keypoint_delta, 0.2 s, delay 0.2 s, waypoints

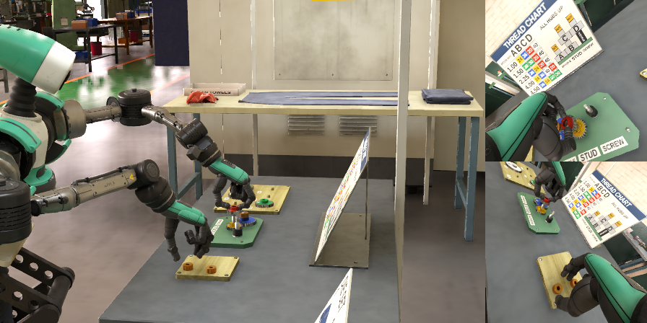R -131 570 1531, 0 100 0, 88 0 47, 35, tips 15 22 124, 24 72 126, 6 72 125, -10 40 66, -22 39 59. L -31 557 1798, 0 100 1, -100 0 9, 10, tips 18 -29 107, 18 -63 108, 6 -45 63, -10 -43 56, -22 -42 51. Camera 619, 0 23 97, 100 2 0

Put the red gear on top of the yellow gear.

R500510500496500498504500502t500500500i500501500m500500500r500500500l500500500 L500514500510500499490500501t500494497i502510495m500500500r500500500l500500500
